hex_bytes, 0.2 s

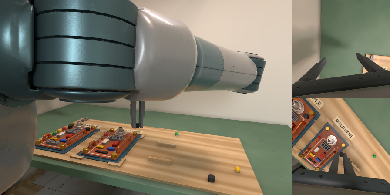R -28 250 699, 0 100 0, 93 0 35, 17. L -475 216 1013, 0 100 0, 100 0 -5, 128. Base. Camera 328, 1 20 98, 100 -3 0

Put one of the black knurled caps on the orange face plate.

8487A29227F87E67DAFF78017F6803800800800000800800800
